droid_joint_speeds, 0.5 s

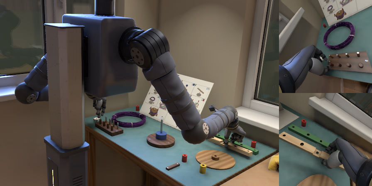R joints 23 19 -22 73 23 -52 21, 621 -217 27, 1 18 -98, 100 -5 0, 10, tips 15 29 124, 15 64 125, 7 44 65, -9 41 57, -21 41 52. L joints -44 12 16 135 2 -59 30, 268 356 73, 0 0 -100, -88 -47 0, 10, tips 15 -29 124, 15 -64 126, 6 -44 75, -10 -40 67, -21 -39 60. Torso joints 778. Base. Camera -588 -953 658, 63 73 -28, 76 -64 4

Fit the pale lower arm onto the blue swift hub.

[-0.25, 0.10, 0.06, 0.74, -0.06, -0.42, 0.22, 1.00, 0.000, 0.000, 0.000, 0.000, 0.000, 0.000, 0.000, 0.002, -0.003, -0.002, 0.001, -0.001, -0.001, 0.002, -0.002, 0.00, 0.00, 0.00, 0.00, 0.00, 0.00, 0.00, 0.90, 0.000, 0.000, 0.000, 0.000, 0.000, 0.000, 0.000, 0.000, 0.000, 0.000, 0.000, 0.000, 0.000, 0.000, 0.000, 0.000, 0.000, 0.000, 0.000]
